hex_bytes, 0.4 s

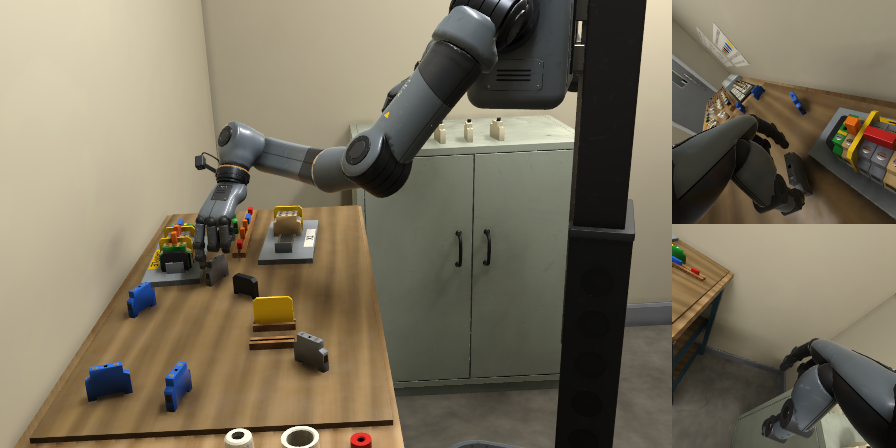R 167 374 1917, 0 100 1, -94 0 35, 47, tips 16 3 123, 27 89 125, 6 44 75, -13 40 67. L -250 481 1243, -1 100 0, 29 1 96, 40, tips 17 -8 123, 27 -86 125, 6 -44 75, -13 -40 67. Base. Camera 546, -1 33 94, 100 5 0

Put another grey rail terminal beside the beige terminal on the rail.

8008008008008008008378008008008008008008008008008008008008007FF811800800800ACB8037D68007FA84C800800800800800800800800800800
